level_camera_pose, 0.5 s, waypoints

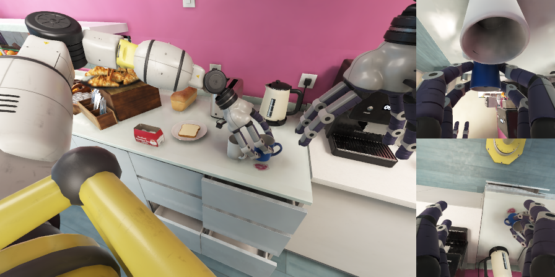R 387 293 378, 0 100 0, -98 0 22, 202, tips 29 -117 235, 29 116 235, -29 116 235, -29 -116 235. L 236 476 570, 65 74 -18, 28 -1 96, 61, tips 29 43 234, 29 -43 234, -29 -42 233, -29 42 233. Camera 1471, 0 61 79, 100 0 0
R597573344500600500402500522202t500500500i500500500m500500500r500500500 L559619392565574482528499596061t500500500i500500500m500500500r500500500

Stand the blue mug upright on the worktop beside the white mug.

R597573345500600500402500522202 L558621391564574480530500595046t500483495i500525494m500522494r500478494
